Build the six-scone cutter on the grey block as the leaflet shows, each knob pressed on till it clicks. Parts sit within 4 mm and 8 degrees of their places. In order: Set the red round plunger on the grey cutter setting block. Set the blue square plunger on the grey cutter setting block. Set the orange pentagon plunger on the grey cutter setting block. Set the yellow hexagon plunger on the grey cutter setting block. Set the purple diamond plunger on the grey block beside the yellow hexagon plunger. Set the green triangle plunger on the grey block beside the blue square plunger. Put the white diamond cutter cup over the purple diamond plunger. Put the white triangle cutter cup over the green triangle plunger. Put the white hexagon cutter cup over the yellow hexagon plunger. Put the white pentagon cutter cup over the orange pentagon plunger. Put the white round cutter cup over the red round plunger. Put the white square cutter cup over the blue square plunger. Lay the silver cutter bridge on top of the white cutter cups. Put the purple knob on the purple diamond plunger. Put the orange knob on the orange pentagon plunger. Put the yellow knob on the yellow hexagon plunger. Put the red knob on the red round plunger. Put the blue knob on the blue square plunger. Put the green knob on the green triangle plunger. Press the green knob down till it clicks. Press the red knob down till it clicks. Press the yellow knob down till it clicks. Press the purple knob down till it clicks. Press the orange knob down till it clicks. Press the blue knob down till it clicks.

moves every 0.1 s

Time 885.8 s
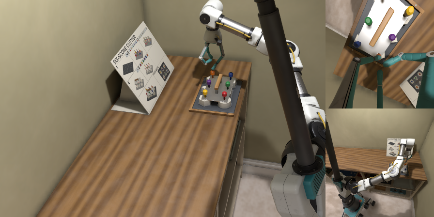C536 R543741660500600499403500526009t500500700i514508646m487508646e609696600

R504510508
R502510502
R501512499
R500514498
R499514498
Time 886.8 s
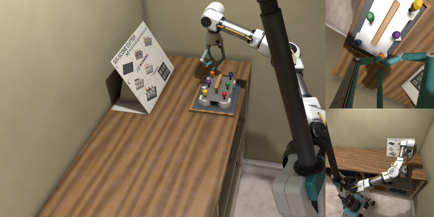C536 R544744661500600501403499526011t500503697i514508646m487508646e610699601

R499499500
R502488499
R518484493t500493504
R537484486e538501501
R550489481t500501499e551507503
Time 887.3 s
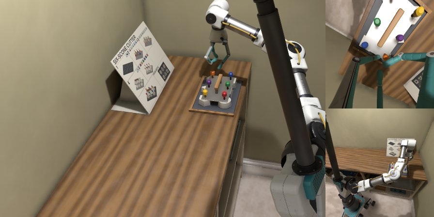C536 R551740659500600501403500526011t500496702i514508646m487508646e615698601

R551496481t500504498e552513501
R537505486
R524510490t500502499
R510512495
R503511497
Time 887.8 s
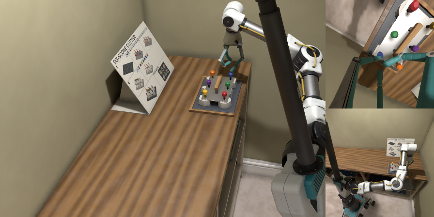C536 R564743655500600501403500526008t500500700i514508646m487508646e633704601

R501511498
R500514498
R499514499
hold
hold
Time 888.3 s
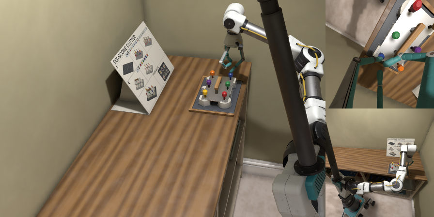C536 R565744654499600501403499526011t500505697i514508646m487508646e634706601

R499503500t500495503
R499492500t500495504
R499474499t500494504
R500456498t500494504e484477495
R500443496t500499500e480462490
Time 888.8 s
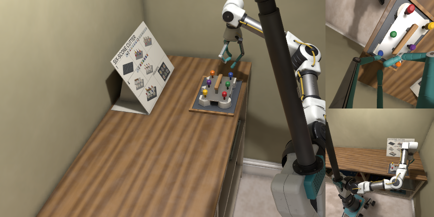C536 R564735655500600500403500526010t500497702i514508646m487508646e631702601

R500441496t500501499e477453485
R500445497t500502498e476452482
R501450498t500501499e474456481
R501461498e477466484
R501473498e481478489
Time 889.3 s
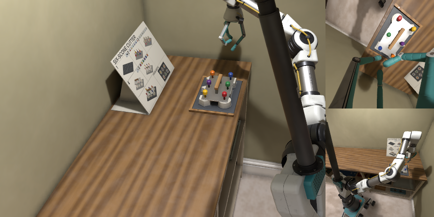C536 R564713654500600500403500526009t500500700i514508646m487508646e622682593

R500486499e487489494
R501494499
hold
hold
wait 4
R501500497
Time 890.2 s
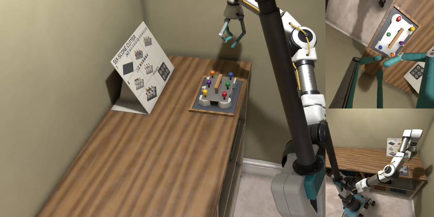C536 R565711655500600500403500526009t500500699i514508646m487508646e620679591

hold
hold
R500499498
hold
hold
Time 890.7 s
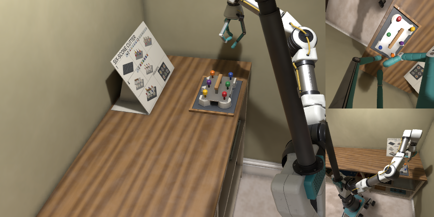C536 R565711654500600500403500526009t500500699i514508646m487508646e620679591

Rt500495502i502501506m498501506
Rt500472507i513507528m487507528
Rt500439507i539522548m461522548
Rt500423500i555532544m444532544
Rt500436492i547527523m453527523
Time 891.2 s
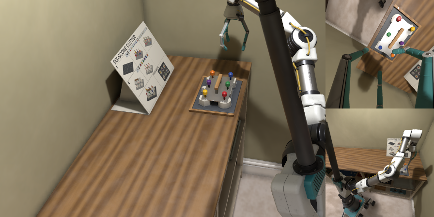C536 R565711654500600500403500526111t500438707i553531695m447531695e620679591

hold
Ri513507499m487507499
Ri507504499m493504499
hold
hold
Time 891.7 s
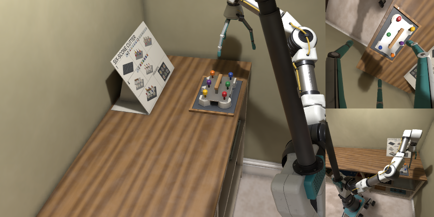C536 R565711654500600500403500526175t500404699i583548700m417548699e620679591

hold
hold
hold
hold
hold
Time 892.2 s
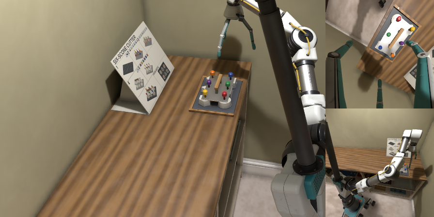C536 R565711654500600500403500526175t500404699i584548700m417548699e620679591

hold
hold
hold
hold
hold
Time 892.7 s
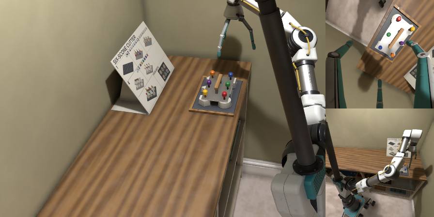C536 R565711654500600500403500526175t500404699i584548700m417548699e620679591

done
